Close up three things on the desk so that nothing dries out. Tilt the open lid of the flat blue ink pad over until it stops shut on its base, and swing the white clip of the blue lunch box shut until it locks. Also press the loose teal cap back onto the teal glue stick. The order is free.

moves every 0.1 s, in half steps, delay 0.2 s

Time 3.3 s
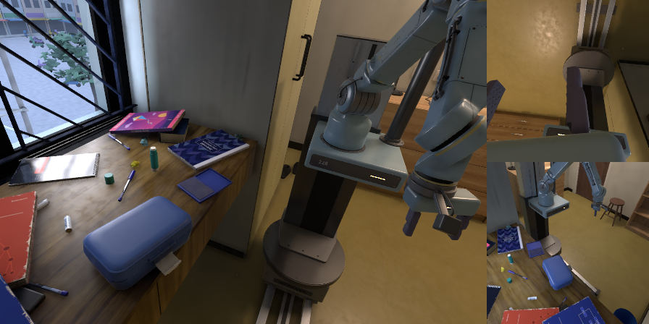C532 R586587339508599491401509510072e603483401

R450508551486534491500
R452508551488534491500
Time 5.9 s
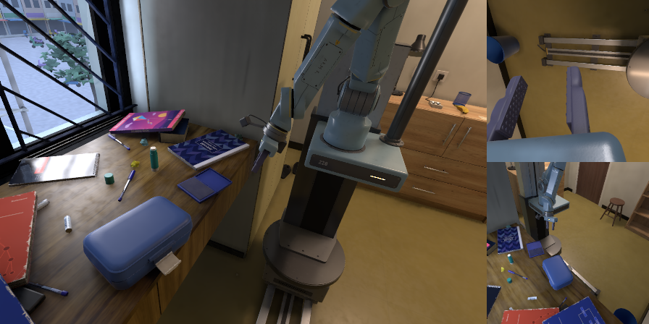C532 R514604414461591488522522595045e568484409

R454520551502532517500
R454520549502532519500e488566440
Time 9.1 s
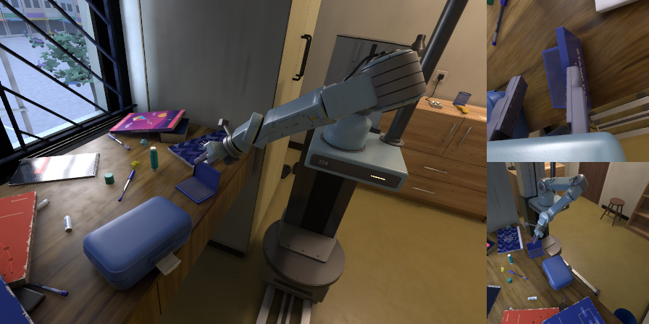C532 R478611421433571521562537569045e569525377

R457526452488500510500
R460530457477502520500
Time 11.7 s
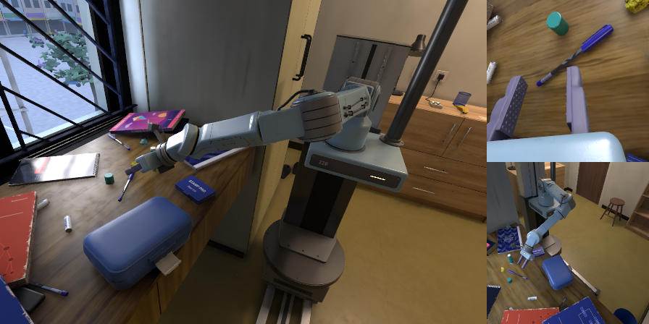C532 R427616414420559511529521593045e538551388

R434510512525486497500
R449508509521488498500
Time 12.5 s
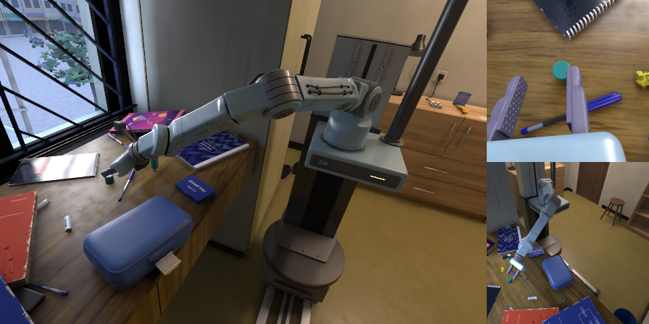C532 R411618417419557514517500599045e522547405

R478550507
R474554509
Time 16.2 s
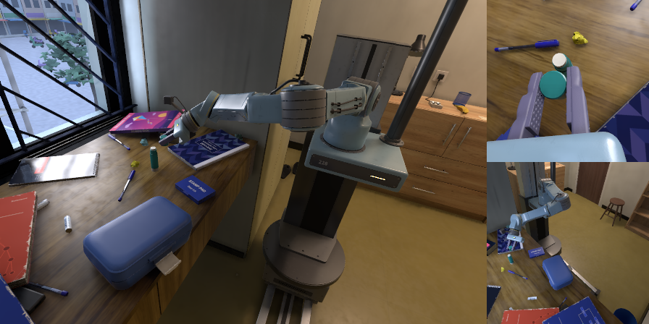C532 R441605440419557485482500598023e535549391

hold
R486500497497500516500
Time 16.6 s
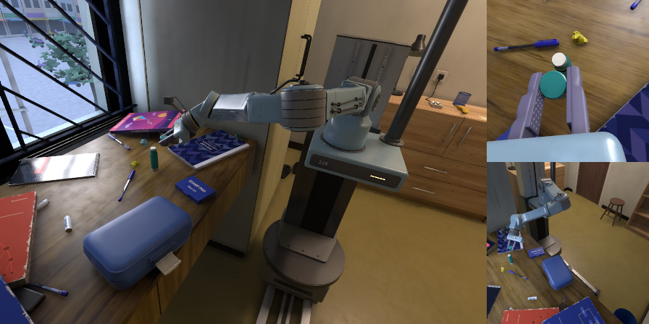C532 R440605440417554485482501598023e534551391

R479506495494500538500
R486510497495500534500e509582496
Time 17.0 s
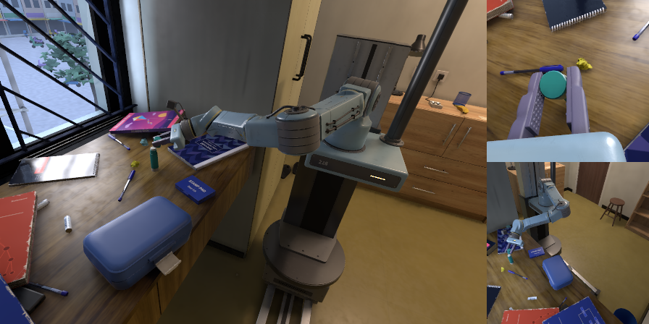C532 R435606439406529483482500598023e535568390

R492504498
R492502498501500496500
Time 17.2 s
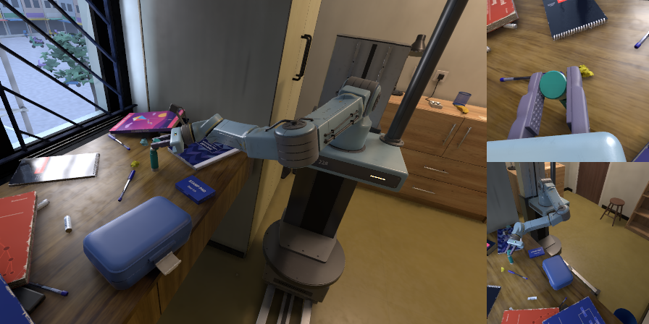C532 R434607439404523483482500598023e536572390

R494502499502500490500
R494502499505500479500
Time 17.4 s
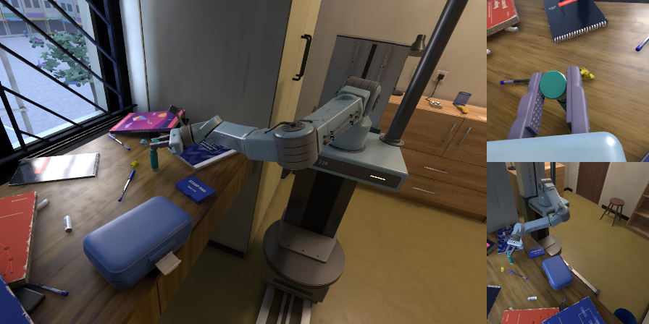C532 R433607438404524483482500598023e535572390

R494506499505500468500
R496508501506500464500
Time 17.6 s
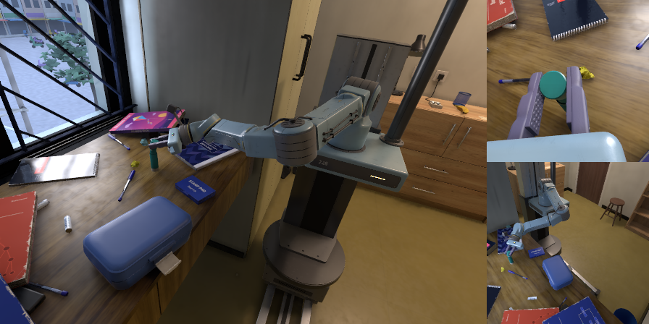C532 R432608438406530483482500598023e534568391

R498512502506500464500e484438515
R500518500504500470500
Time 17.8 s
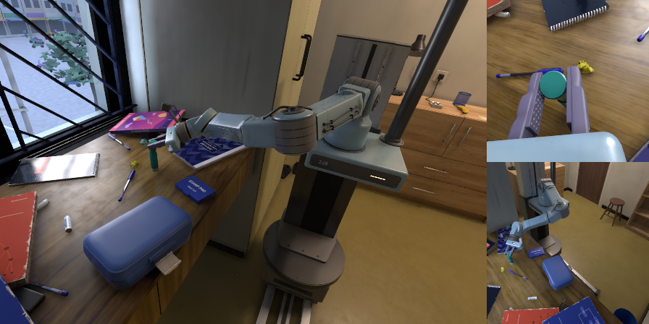C532 R432608438411543484482500598023e532560392

R502520500505500479500
R502518500503500488500
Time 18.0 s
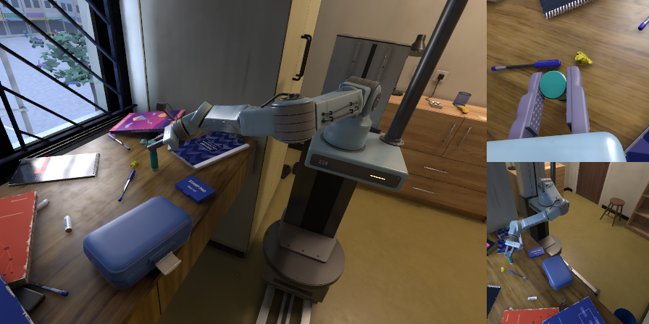C532 R432610438416553485482500598023e531555394

R500512500
R500508500
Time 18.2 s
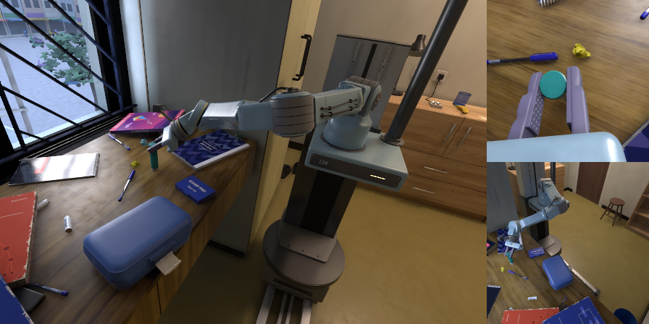C532 R432612438419557486482500598023e530554395

hold
hold
R500514500
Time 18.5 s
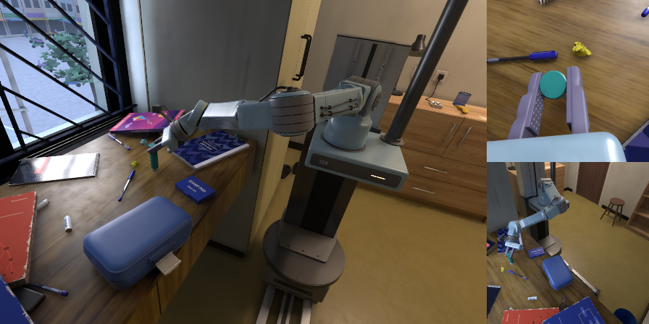C532 R432612438419557485483500598023e530554395

R500522500
R500528500
R500532500
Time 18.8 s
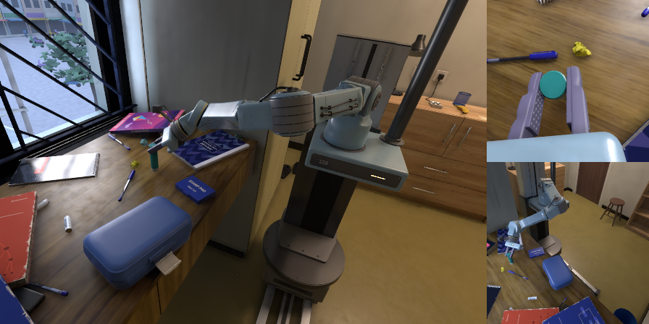C532 R432612438419556485483501598023e530554395

R500534500
R500532500
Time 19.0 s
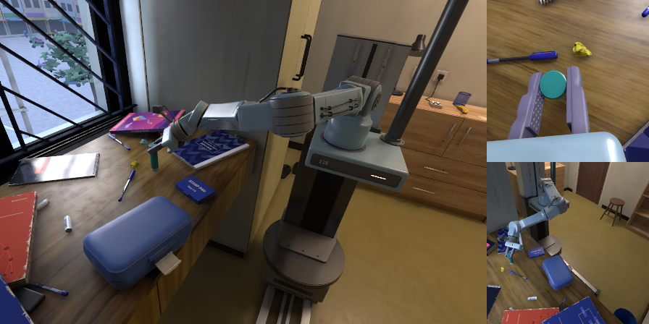C532 R432612438418556485483501598023e530555395

R500522500
R500512500
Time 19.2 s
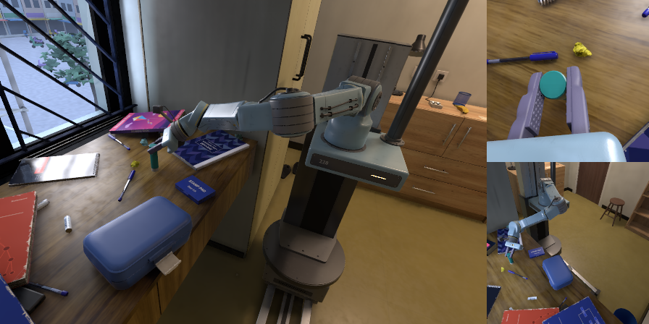C532 R432613438418556485483501598023e530555395

R500510500
hold
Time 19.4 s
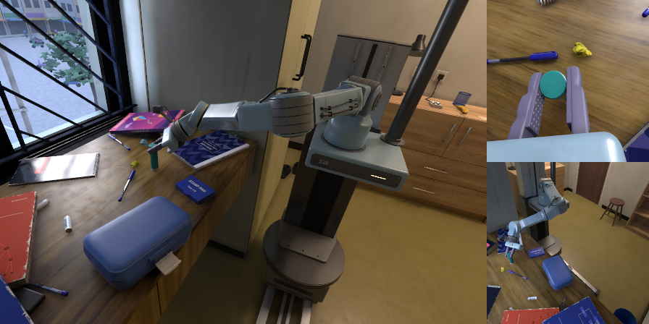C532 R432613438419556485483501598023e530554395

hold
R500510500500500498522
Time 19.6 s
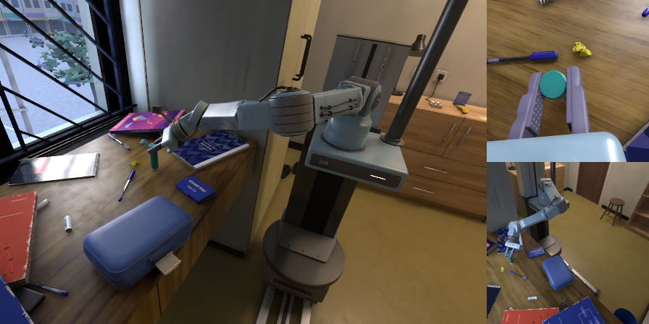C532 R432613438419557485483501598023e530554395

hold
hold
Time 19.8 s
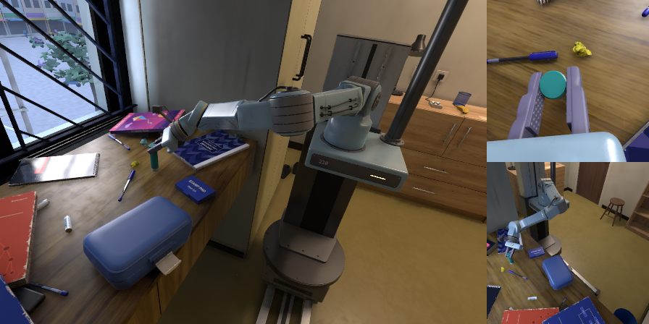C532 R432613438419557485483501598026e530554395

hold
hold
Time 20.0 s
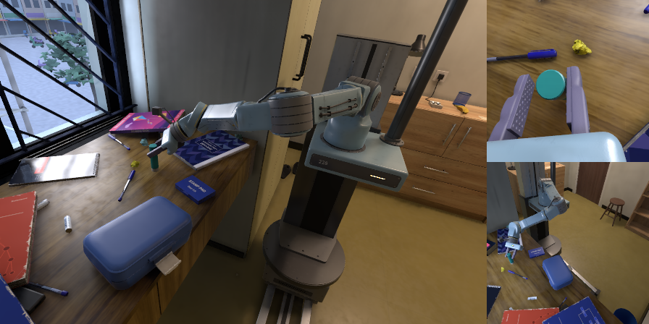C532 R432614438419557485483501598045e530554395

hold
R505494503
R517486508
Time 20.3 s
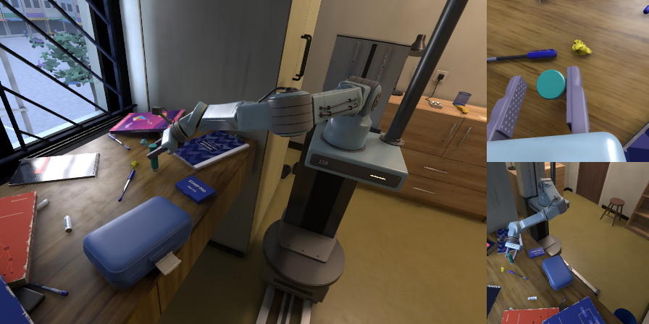C532 R432614438419557485483501598045e530554395

R530474511
R546466512e522474482
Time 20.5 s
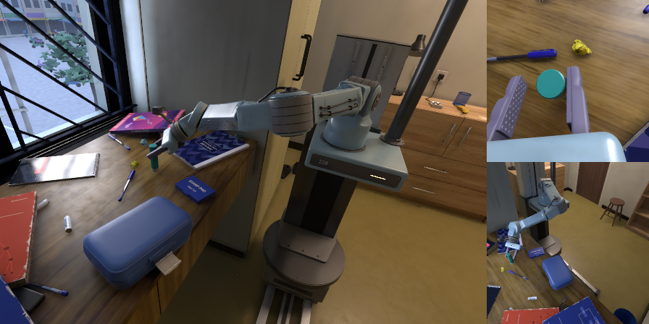C532 R433613439419557485483500598045e530553395

R557464492500498498500e537468471
R562466452e559464455
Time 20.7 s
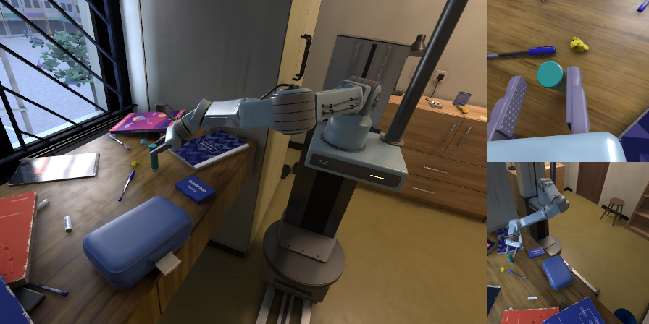C532 R437610440419557485483501598045e532550393

R557474418503496497500e575464447
R549486404503496497500e578470450
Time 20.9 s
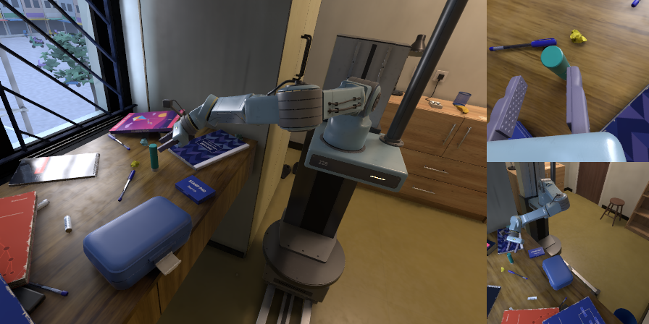C532 R443606438420558485482500598045e538546389

R543490397501496496500e582478450
R542494392501496496500
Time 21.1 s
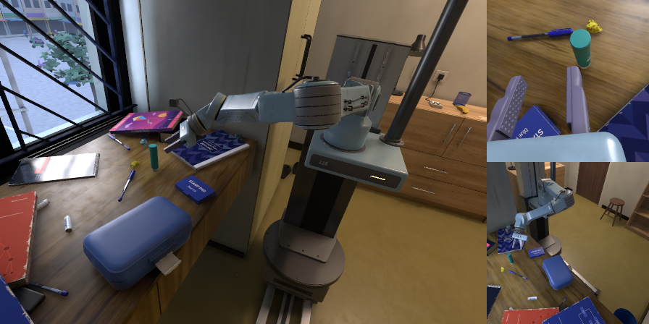C532 R449603429421559484480500598045e547543383

R537496394501496496500
R535498395500496498500
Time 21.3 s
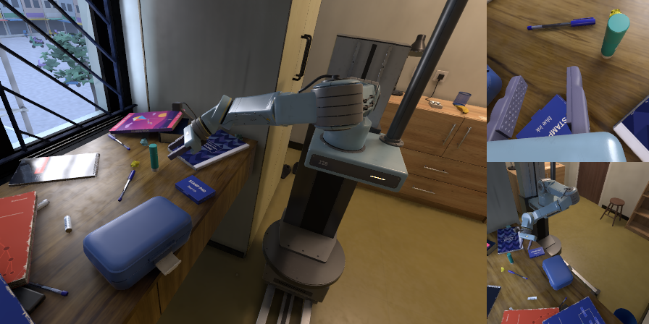C532 R454602417422560483479500598045e556541378

R535500393500496498500
R535504393501496496500
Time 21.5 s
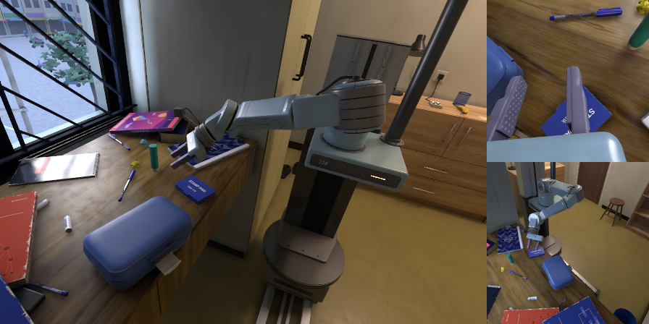C532 R458602406423561482477500597045e564539375

R534504391501496496500
R533506395501496496500
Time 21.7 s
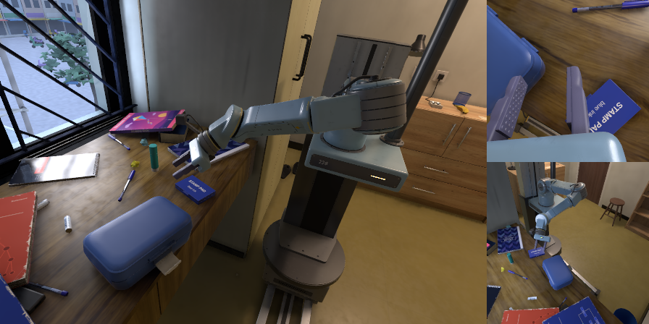C532 R462602394424562481476500597045e571536373

R532508392501494496500e545488491
R532512392e532492495
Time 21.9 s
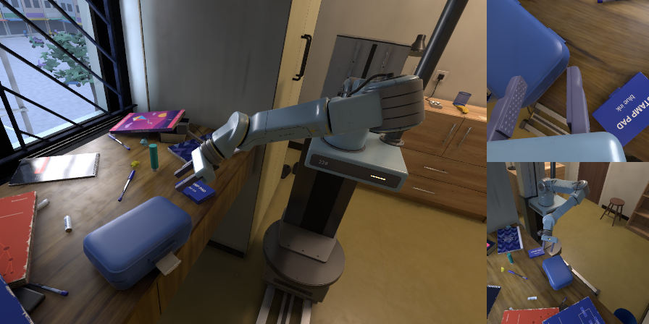C532 R466603382425563481475499597045e576534372

R529516394500496498500e521488498
R530518392499496496500e510484502
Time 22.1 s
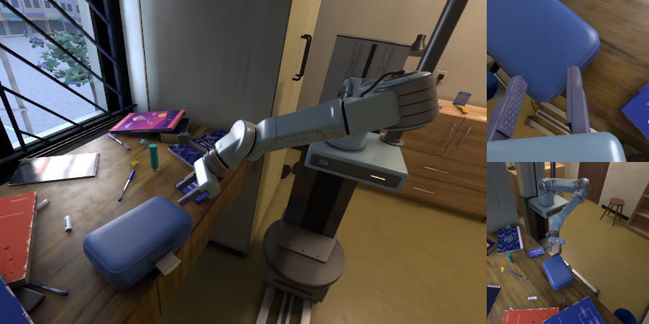C532 R469604371426564479473499596045e580533371

R529526396501496496500e495492503
R526538399501494496500e480496506
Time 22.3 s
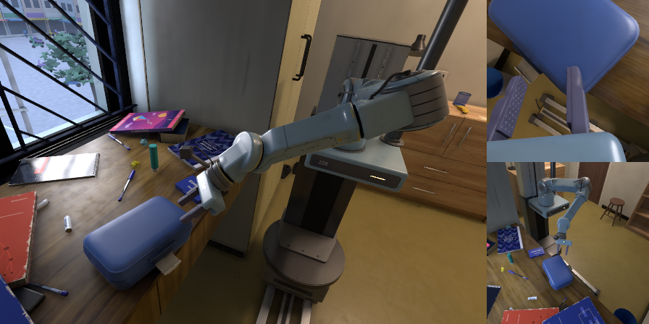C532 R473606359427565478471500596045e581532372

R518548416
R509556441500496498500
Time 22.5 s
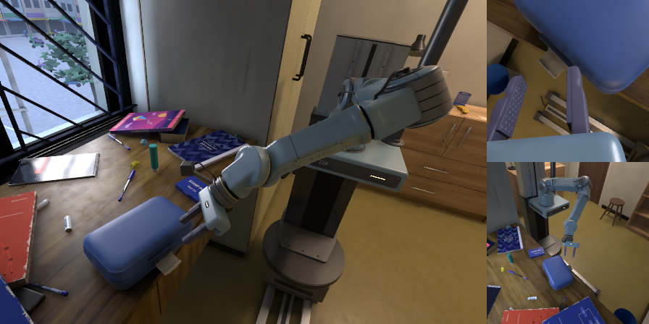C532 R476609348428566478470499595045e579531372

R505550468
R503526486
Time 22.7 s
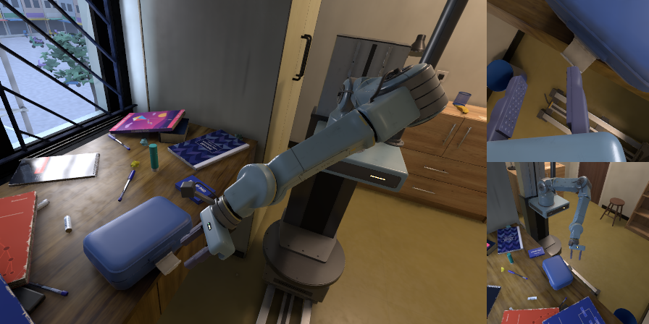C532 R478615339429566477469500595045e576534372

hold
hold
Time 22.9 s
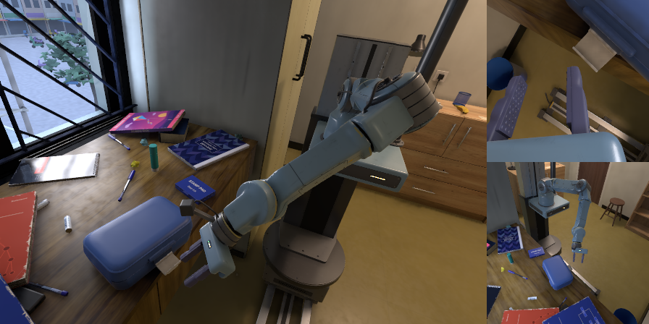C532 R478619336429567476468499595045e576537371

hold
hold
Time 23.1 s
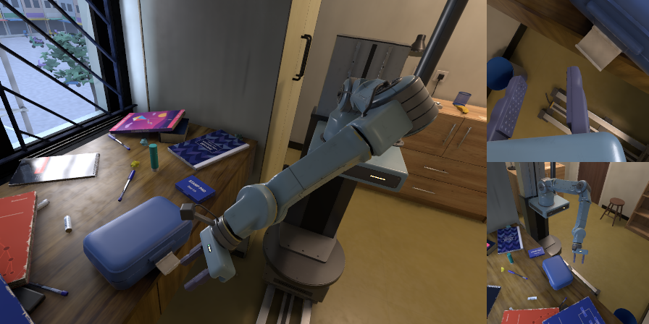C532 R478619336429567476468500595045e576537371

hold
R500500502
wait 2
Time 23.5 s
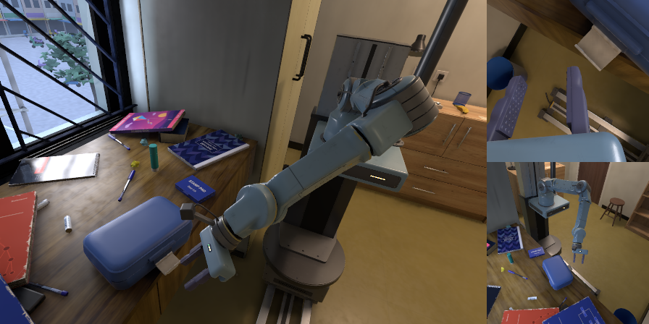C532 R478619337429567476468500595045e576537371

hold
R494536499
R490570498
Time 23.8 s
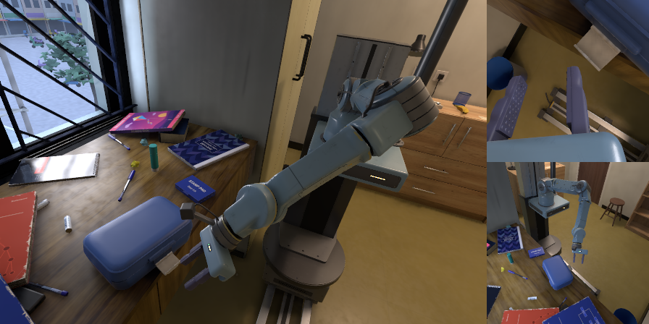C532 R478619337429567476468500595045e576537371

R487574501
R484548507
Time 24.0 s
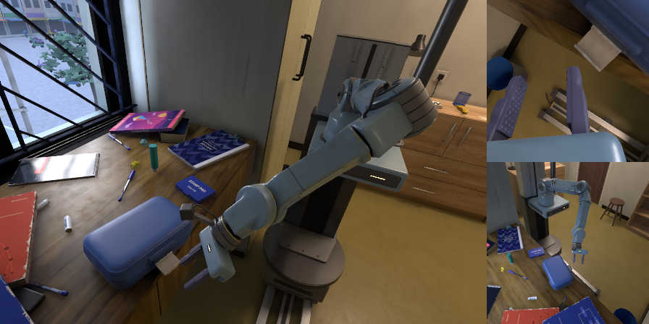C532 R477624337429567476468500595045e576545370

R481522514
R480506516
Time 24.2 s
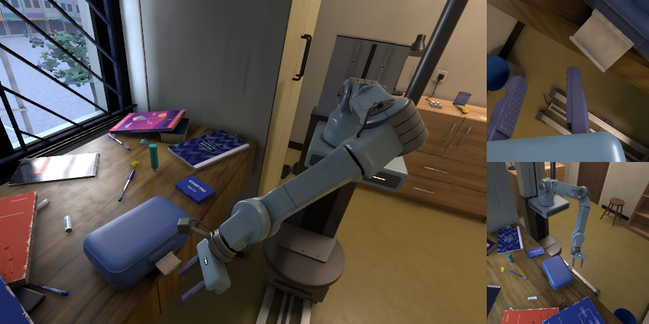C532 R476632337429567476468500595045e575551369

R488488510
R498476502
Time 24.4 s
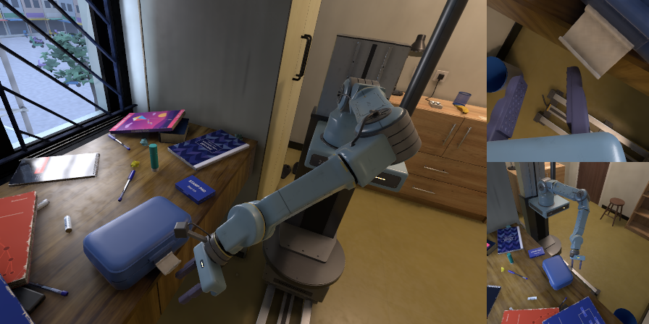C532 R474633338429567476468500595045e573552370

R500466500
R497462503
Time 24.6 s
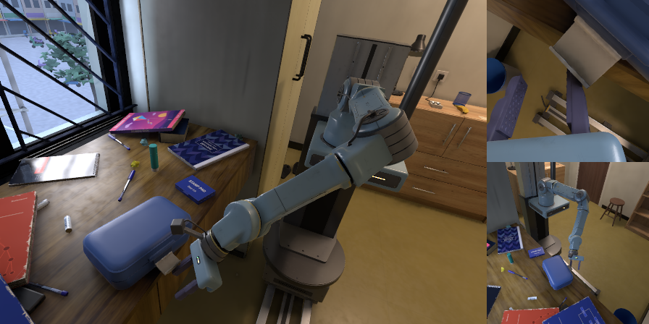C532 R473632339429567476468500595045e573550370

R490466508
R485472511
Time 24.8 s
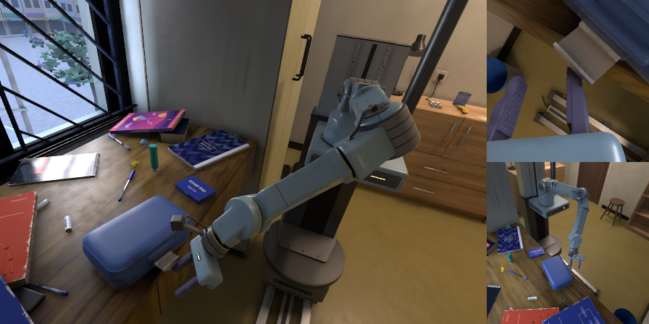C532 R473628339429567476468500595045e573546371

R481484514
R481494514
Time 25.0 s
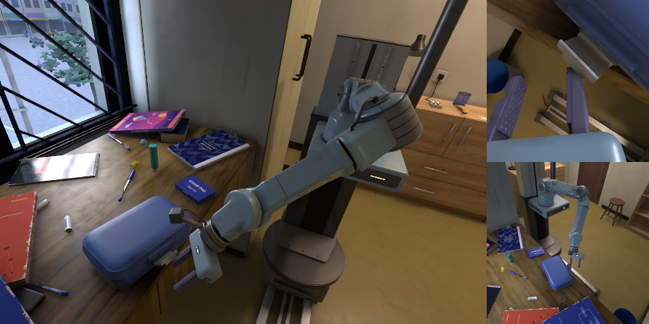C532 R471624340429567476468500595045e571543371

R488498510
hold
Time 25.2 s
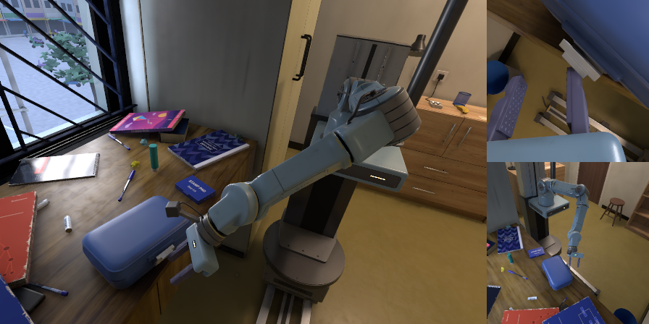C532 R469623342429567476468500595045e570542372

hold
R500500500
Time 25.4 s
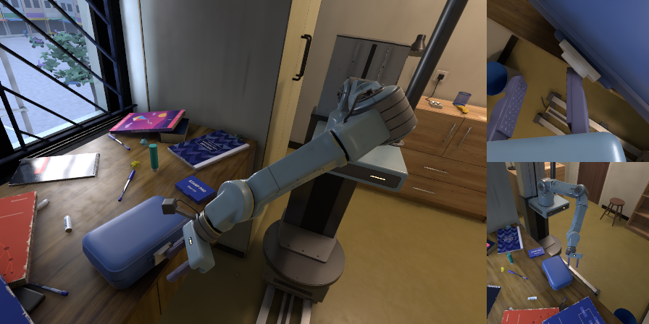C532 R468623343430567476468500595045e569542372

R503498497
R517492485
R537480473
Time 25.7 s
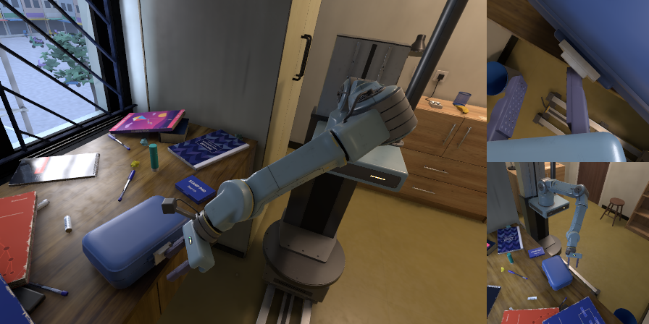C532 R468623343429567476468500595045e569542372

R551456462
R558436457
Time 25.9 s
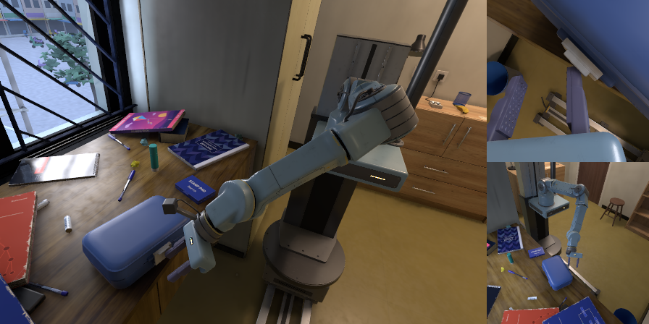C532 R471621341430567476468500595045e572539372

R554428459
R546436465
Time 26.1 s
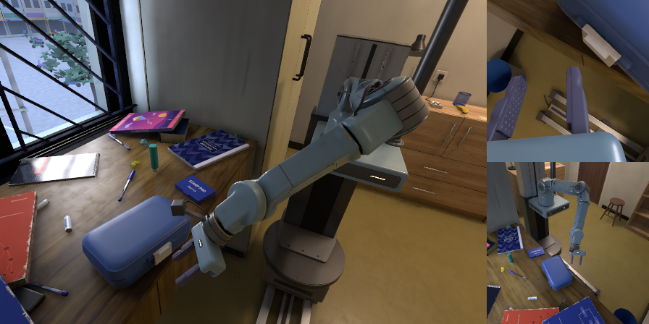C532 R477616336429567476468500595045e574530374

R527458479
hold
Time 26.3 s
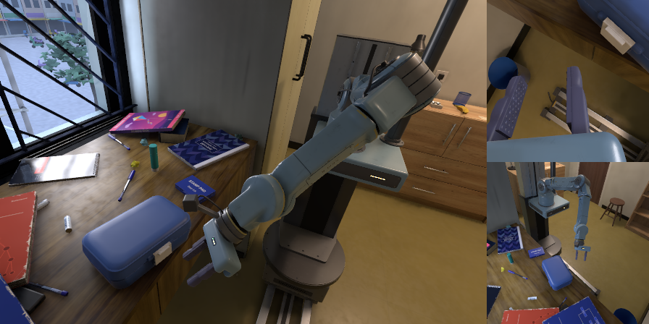C532 R483608332429567476467500595045e574521377

hold
hold
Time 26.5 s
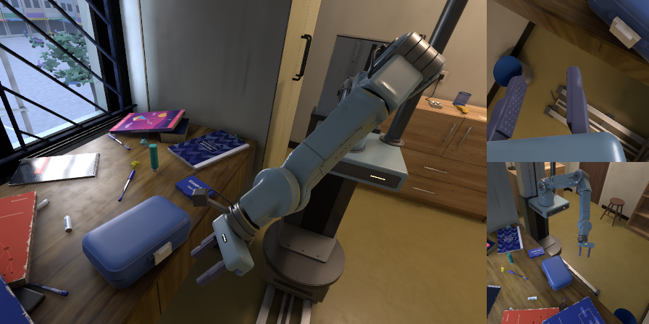C532 R485605330429567476468500595045e574519378

hold
hold
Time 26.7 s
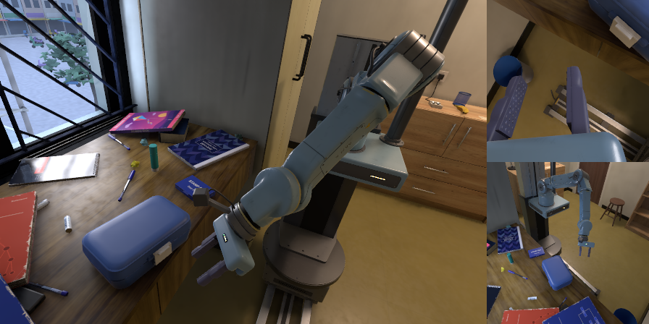C532 R485605330429567476468500595045e573519378

hold
hold
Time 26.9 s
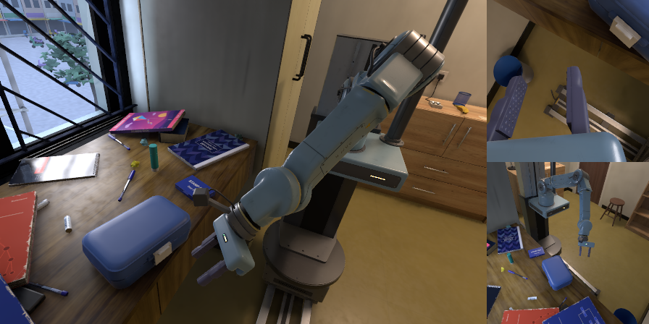C532 R485605330430567476468500595045e573519378

hold
hold
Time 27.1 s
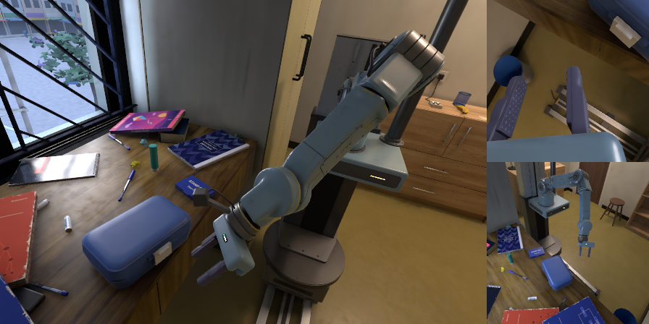C532 R485605330430567476468500595045e573519378

hold
hold
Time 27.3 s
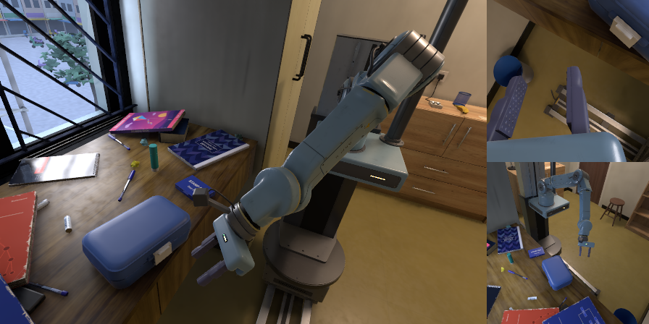C532 R485605330430567476468500595045e573519378

hold
hold
